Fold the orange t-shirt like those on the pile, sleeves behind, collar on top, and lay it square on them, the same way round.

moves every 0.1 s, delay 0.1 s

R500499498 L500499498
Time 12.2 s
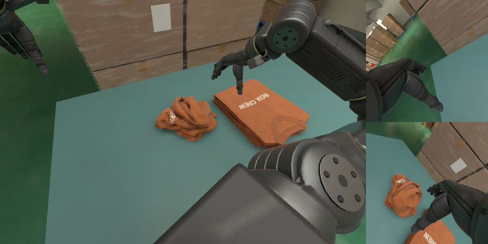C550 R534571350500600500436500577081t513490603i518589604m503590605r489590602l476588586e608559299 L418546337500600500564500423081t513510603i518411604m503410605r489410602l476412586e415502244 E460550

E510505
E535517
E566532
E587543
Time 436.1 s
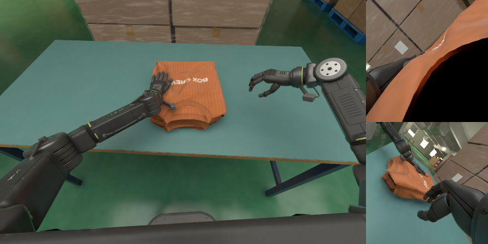C556 R569603358469594516418465545030t513518605i518560606m503560605r489561602l477563592e612587272 L479630384504587548491549413025t546413562i522380581m503371585r485378582l467397571e420593291 E497555

L499508500r501501500
L499509500
L499509500
L499500500r500501501
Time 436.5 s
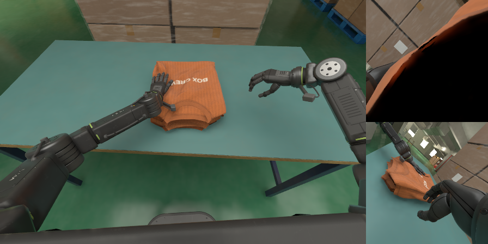C556 R569603359469594516418465545030t513518605i518560606m503560605r489561602l477563592e612587272 L479631385504587548491549413025t547413562i523379581m503371585r485378581l467397571e420594291 E497555

L499499500500500500500m500501501r500501502
hold
hold
Lt499500500i499501502m500501501
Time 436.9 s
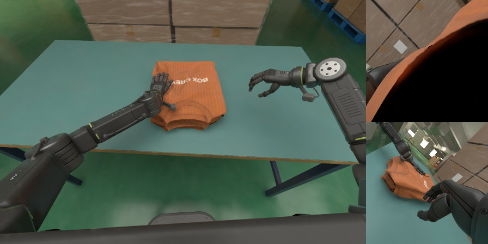C556 R569603359469594516418465545030t513518605i518560606m503560605r489561602l477563592e611587272 L479631384505588548491548413025t547413563i523379581m504371585r485378582l467397571e420594291 E497555

hold
Li499502502
hold
hold
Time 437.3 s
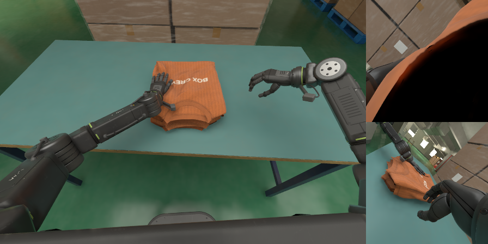C556 R569603359469594516418465545030t513518605i518560606m503560605r489561602l477563592e612587272 L479631384504588548491548413024t546413562i522380582m504372586r485379582l467397571e420594291 E497555

Lt501500500
L499501499m500500501
L499495499i500501500
L499487499i500501500
L499476500i500500499m501500500r500499500
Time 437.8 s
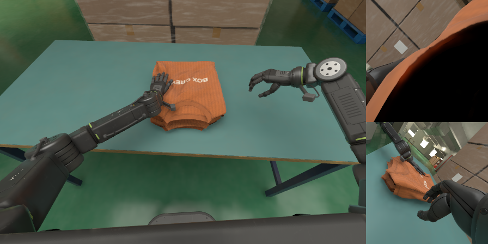C556 R569603359469594516418465545030t513518605i518560606m503560605r489561602l477563592e612587272 L479630384504588548491548413025t547413562i522380582m504371586r485379582l467397571e420594291 E497555

L498466500i500500501m500499499
L494459498499503499500
L488456496498508500500i500500501e475472505
L480459494497512500500i500499499m500499499
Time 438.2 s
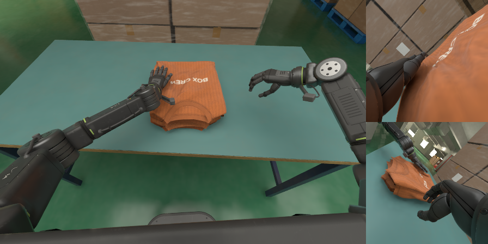C556 R569603358469594516418465545030t513518605i518560606m503560605r489561602l477563592e612587272 L479621384505588548491548413025t547413562i522380582m504370585r485378582l467397571e417590292 E497555

L473464493496514500500
L470475492496516501500
L470484493496518501500
L470491494497520501500
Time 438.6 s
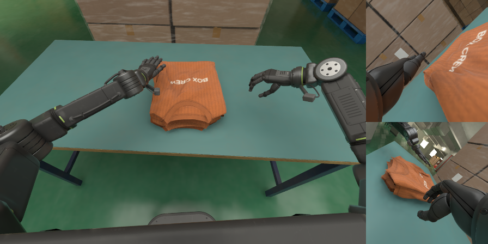C556 R569603358469594516418465545030t513518605i518560606m503560605r489561602l477563592e612587272 L471608382511590543477545413025t547413562i522379581m504370584r485378582l467397571e405579291 E497555

L470494495497520501500
L470495495497521501500
L469495496497520501500
L467494498498519501500
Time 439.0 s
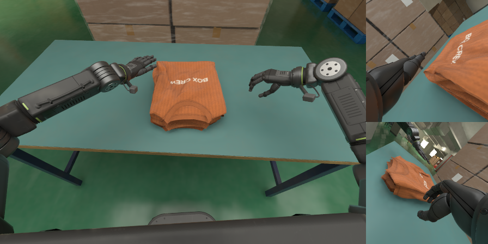C556 R569603358469594516418465545030t513518605i518560606m503560605r489561602l477563592e612587272 L462606380519591536456540420026t547413562i522379581m504370584r485378582l467397571e396568288 E497555

L466494499498519501500
L467495499498519501500
L468497498498521501500
L468497498499521501500
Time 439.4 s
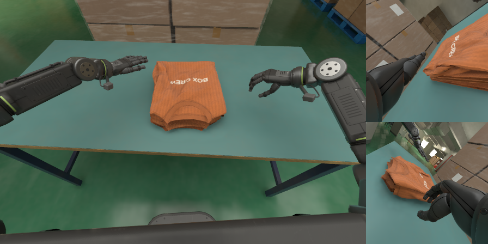C556 R569603358469594516418465545030t513518605i518560606m503560605r489561602l477563592e612587272 L451605379524593528438537431026t547413562i522379581m504370584r485378582l467397571e392562286 E497555

L468498499499521501500
L472498499499518501500
L478499499498514501500
L486499499499509501500
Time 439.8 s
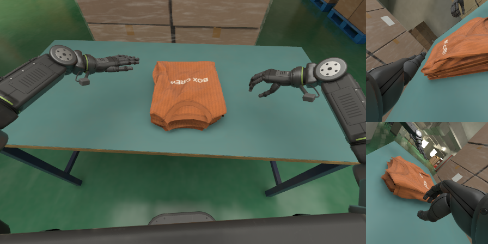C556 R569603358470594516418465545030t513518605i518560606m503560605r489561602l477563592e612587272 L440604379529593520422535448026t547413562i522379581m504370584r485378582l467397571e395566287 E497555

hold
hold
hold
hold
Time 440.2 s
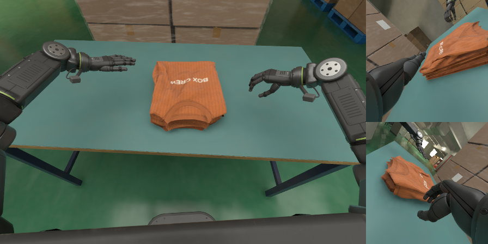C556 R569603358470594516418465545030t513518605i518560606m503560605r489561602l477563592e612587272 L437604379530594517418534454026t547413562i522379581m504370584r485378582l467397571e397566289 E497555

hold
hold
L501500499
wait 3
Lt501501500i500501501
Lt513512507i499506507m500503503r500501501
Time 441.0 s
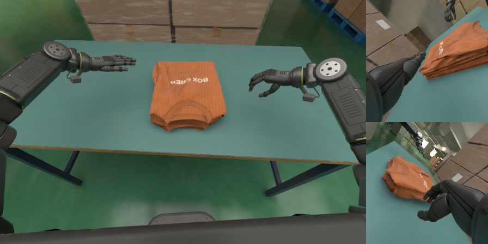C556 R569603358470594516418465545030t513518605i518560606m503560605r489561602l477563592e612587272 L437604379530594517418534454026t547413562i522379581m504370584r485378582l467397571e397566290 E497555

Lt519535522i497515514m500515512r501507507l501502503
Lt505559536i496522518m500527518r502514512l504507508
Lt472575536i497521515m499529515r504524516l508513513
Lt453566522i498515509m500525509r503520512l509514512
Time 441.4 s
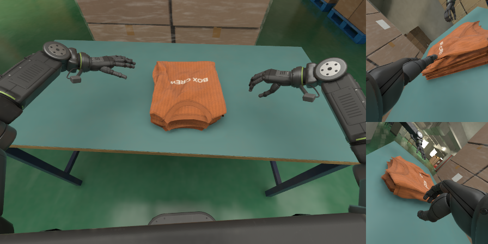C556 R569603358470594516418465545030t513518605i518560606m503560605r489561602l477563592e612587272 L437604379530594517418534454042t564443583i520393594m504385597r486385589l468399574e397566290 E497555

L500499498t461542506i499510505r502515507l506509507
Lt480521498m500507501r501509503
Lt489508498
L502498497t494502499i500503501m500503500r500504501
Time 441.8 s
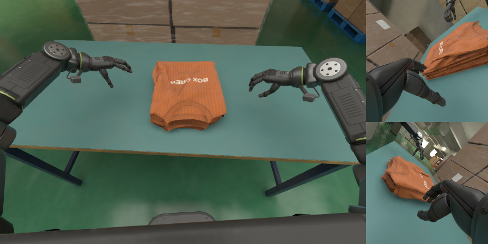C556 R569603358470594516418465545030t513518605i518560606m503560605r489561602l477563592e612587272 L437604379530594517418534454081t519508604i518410604m504409605r489407601l476412586e397566289 E497555

L509493494500498499500i500502501m500502500l500500501
L519488488500497499500t499496501i500504501m500504500r500504500l500502502e489493491
L530481482500495499500t499493502i500505501m500501500
L538478477501494499500t500498501i500502501m500501500r500501500l500501500
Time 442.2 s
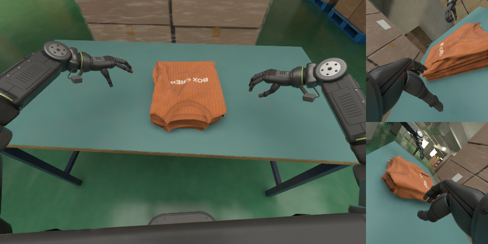C556 R569603358469594516418465545030t513518605i518560606m503560605r489561602l477563592e612587271 L440602377530594517419535452081t513509603i518413605m504412605r489412602l476413586e395566288 E497555

L542476475501493498500t500497500i500503500m500505500r500504500l500502501
L544479474501493498500t500493501i500505501m500503500r500506500l500504502
L545483475501493498500t500501500i500500499m500501500r500501500l500499500
L546488475501492498500t500497500i500503500m500504500r500504500l501500500e497481500
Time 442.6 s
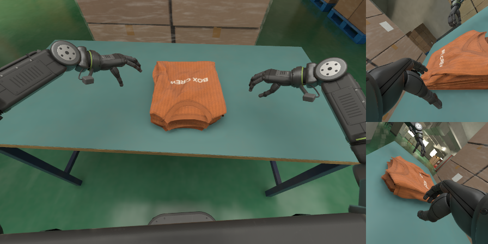C556 R569603358469594516418465545030t513518605i518560606m503560605r489561602l477563592e612587272 L453595370529593521424536446074t513504605i518418606m504416605r490417602l476416588e389561283 E497555

L546492475501492498500t500500499m500505500r500505500l501501501e500480503
L547496475501492498500t500495499i500505500m500505500r500505500l500506503
L547499474502492497500t500498499m500505500r500505500l500507503
L549502475502491497500t500496500i500503500m500505500r500505500
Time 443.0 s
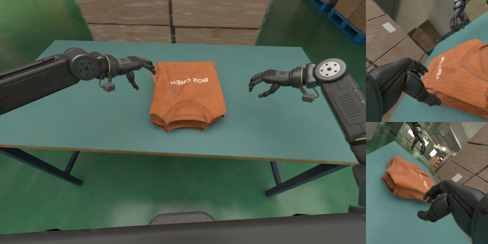C556 R569604358469594516418465545030t513518605i518560606m503560605r489561602l477563592e612587272 L469593362528593525430537439067t513501605i518422606m504420605r490422602l477418589e389555284 E497555

L549503475503490497500t500495500i500504500m500505500l500504501
L549504477503489497500t500495500i500504500m500505500r500505500l500505501
L549504477503489497500t500495500i500504500m500505500
L549505478503489497500t500495500i500504500m500505500r500505500l500505500e532534520
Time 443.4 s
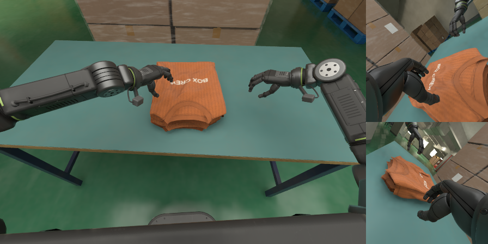C556 R569604358469594516418465545030t513518605i518560606m503560605r489561602l477563592e612587272 L486594354527591530438541433056t513495605i518426606m504427605r490427602l477426591e394561288 E497555

L549506478503489497500t500495500i500504500m500504500r500503500l500503500e536533520
L548507478504489497500t500496500i500504500m500504500r500503500l500503500e542531520
L548508477504488497500t500495500m500502500
L549510476504487498500t501486498i500507499m500504499r500502500l500502500
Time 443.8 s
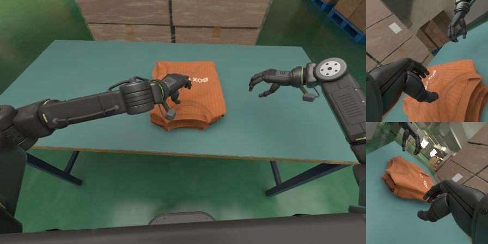C556 R569603358469594516418465545030t513518605i518560606m503560605r489561602l477563592e612587272 L503596347526589537449545427046t513490605i518431606m504432605r490432602l477430592e406572295 E497555

L550512474505485498500t500498500i500502500m500501500
L549513474506485498500t500496500i500504500m500503500l500501500e567545501
L543512477506487497500t499505500i500499500m500500501r500501500e570574470
L533513482504488498500t500503500e568585446
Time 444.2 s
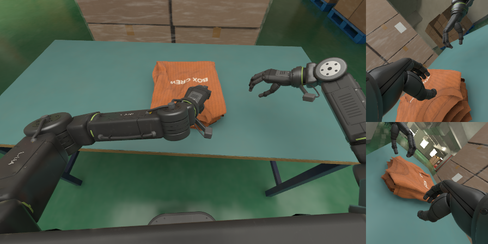C556 R569603358470594516418465545030t513518605i518560606m503560605r489561602l477563592e612587272 L520600339522586546463550422036t513483604i518435605m504435605r490434602l477432592e426585299 E497555

L525515487503488499500i500499500r500501500l500501500e562573439
L524521491504487499500e556548447
L528526494505486499500e549527463
L525529498504488500500m500501499e535511481
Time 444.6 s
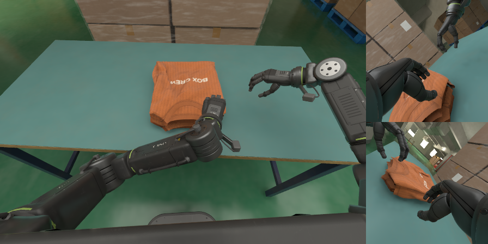C556 R569603359470594516418465545030t513518605i518560606m503560605r489561602l477563592e611587272 L531604334517584552476554420038t513486604i518435605m504435606r490435602l477433592e448610282 E497555

L518527502503492500500e520500497
L509519503e507496504
L503510501
L500503500500500500500
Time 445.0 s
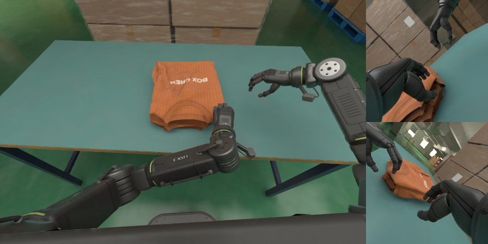C556 R569603359469594516418465545030t513518605i518560606m503560605r489561602l477563592e611587272 L538613334511582556485557419038t513486604i518435605m504436605r490435602l477433592e457612278 E497555

hold
hold
hold
hold
hold
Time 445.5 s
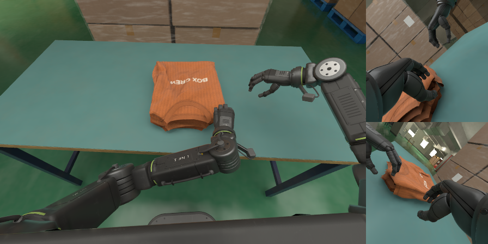C556 R569603359469594516418465545030t513518605i518560606m503560605r489561602l477563592e611587272 L538614335511582556485557419038t513486604i518435605m504436605r490435602l477433592e457612278 E497555

L498499499
hold
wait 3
L499501501
L499502503e499496506
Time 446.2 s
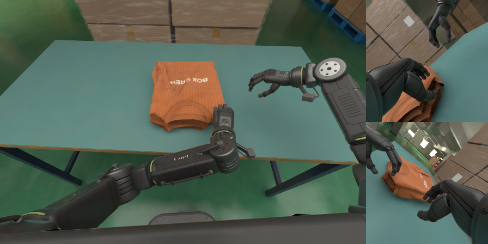C556 R569603359469594516418465545030t513518605i518560606m503560605r489561602l477563592e611587272 L538614335511582556485557419038t513486604i518435605m504436605r490435602l477433592e457612278 E497555

L499502505e499495508
L499502505e499494508
L499501506e500495507
L499501506e500495506
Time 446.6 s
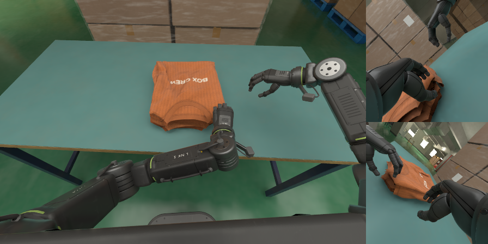C556 R569603359469594516418465545030t513518605i518560606m503560605r489561602l477563592e611587272 L538615337510582556485557419038t513486604i518435605m504436605r490435602l477433592e457611280 E497555

L499501506e500496506
L499501506e500495506
L499500506e500495507
L499499506e500495507
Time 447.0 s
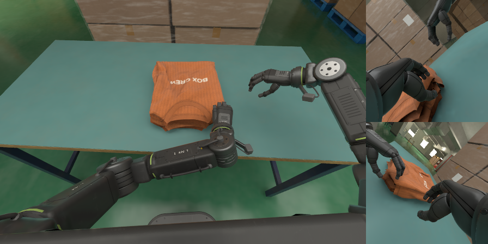C556 R569603359469594516418465545030t513518605i518560606m503560605r489561602l477563592e611587272 L538616339510582556485557419038t513486604i518435605m504436605r490435602l477433592e456609282 E497555

L500499506e501495507
L500499506e501495506
L499499506e501495506
L499499506e500495506
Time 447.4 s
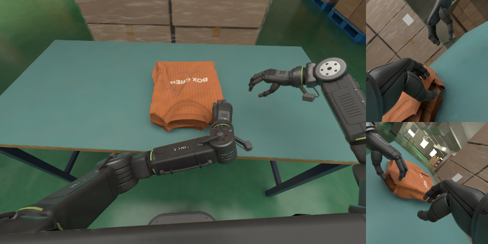C556 R569603359469594516418465545030t513518605i518560606m503560605r489561602l477563592e611587272 L538616342510582556485557419038t513486604i518435605m504436605r490435602l477433592e456607284 E497555

L499499506e500494506
L499499506e500494506
L499499506e500494506
L499499506e500494507
